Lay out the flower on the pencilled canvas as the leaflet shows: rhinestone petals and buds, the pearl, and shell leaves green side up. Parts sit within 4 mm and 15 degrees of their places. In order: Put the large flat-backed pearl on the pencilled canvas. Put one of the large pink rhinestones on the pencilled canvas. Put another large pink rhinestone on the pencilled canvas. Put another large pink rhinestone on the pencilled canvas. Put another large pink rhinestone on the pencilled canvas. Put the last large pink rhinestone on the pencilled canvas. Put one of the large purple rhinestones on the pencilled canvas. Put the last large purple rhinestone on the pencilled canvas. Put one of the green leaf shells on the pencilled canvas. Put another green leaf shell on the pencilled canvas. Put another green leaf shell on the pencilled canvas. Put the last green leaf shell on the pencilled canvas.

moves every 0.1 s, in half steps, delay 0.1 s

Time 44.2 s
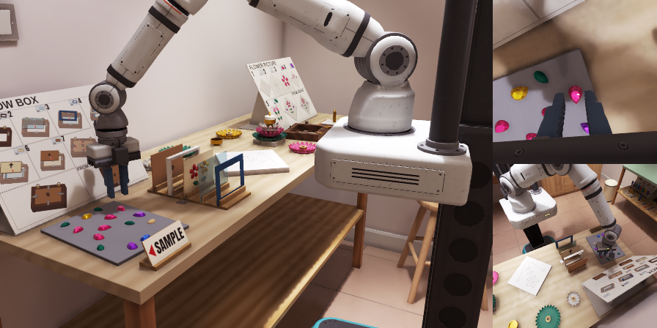C518 R418603503500600500576500565023e483479508

R501540498
R500532500
R500520500
R500510500
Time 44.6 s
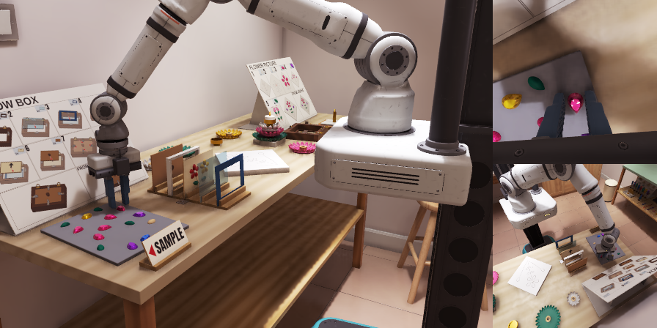C518 R418610503500600500576500565023e481484508

R500504500
R500502500500500500497
hold
hold
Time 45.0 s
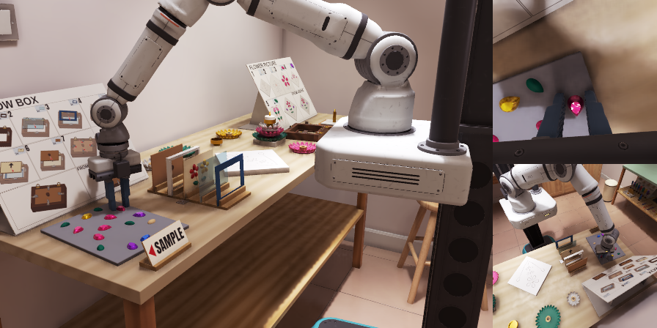C518 R418610503500600500576500565020e481484508

R500502500500500500497
hold
R500502500500500500497
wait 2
R500484500
R502462501
R502432504500498500500
